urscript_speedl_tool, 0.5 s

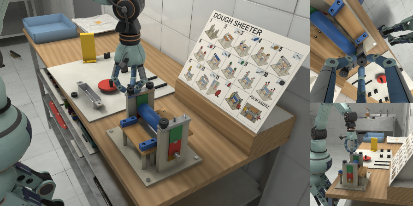R -64 451 756, -1 100 0, -79 -1 62, 29, tips 0 -23 147, 20 12 147, -19 11 146. Base. Camera 660, 1 56 83, 100 -2 0

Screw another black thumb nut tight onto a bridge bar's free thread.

speedl(in_tool([0.000, 0.000, 0.008, 0.00, 0.00, -0.36]), a=5)
rq_move(243)
set_thumb([0.000, 0.021, -0.009])
set_index([-0.025, -0.017, -0.013])
set_middle([0.024, -0.013, -0.011])
set_base([0.000, 0.000, 0.000])
